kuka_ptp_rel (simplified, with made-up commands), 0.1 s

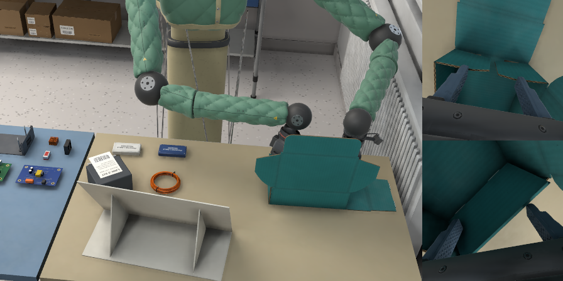R joints 53 0 -76 78 33 -107 15, 733 202 923, 19 -31 -93, 78 -52 34, 101. L joints 43 53 -53 93 63 -86 -67, 775 434 941, 1 0 -100, 99 -15 1, 74. Torso joints 887. Base. Camera 2065 -174 2147, -77 9 -63, 9 100 4

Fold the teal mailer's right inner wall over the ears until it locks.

R: PTP_REL {A1 0.82, A2 -0.01, A3 -1.76, A4 0.68, A5 -1.34, A6 0.14, A7 -1.46}
R: GRIP(100.6)
L: GRIP(75.2)
